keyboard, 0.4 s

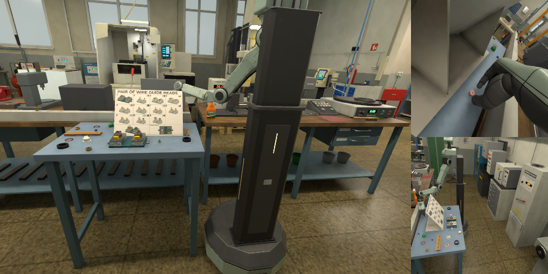R -287 417 1380, 1 100 0, -95 1 -30, 12, tips 20 34 149, 21 78 150, 8 52 90, -13 48 80. Base. Camera 1320, 2 37 93, 100 -5 0

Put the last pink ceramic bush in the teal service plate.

> f2
